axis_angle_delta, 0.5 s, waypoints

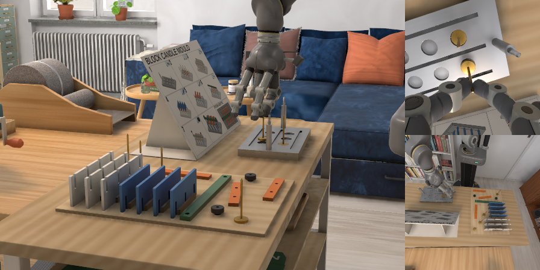R 538 -147 895, 2 10 -99, 19 98 11, 0, tips 0 -13 175, 30 95 176, 0 9 178, -30 96 176. Camera -26 1428 1264, 41 -87 -26, -90 -43 -1

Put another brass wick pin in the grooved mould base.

position: 0.1 0.1 -1.3; rotation: -0.99 -0.14 0.00 0.7; thumb: 0.0 0.9 -0.4; index: 0.0 0.0 0.0; middle: 0.0 -1.7 -0.8; ring: 0.0 0.1 0.0
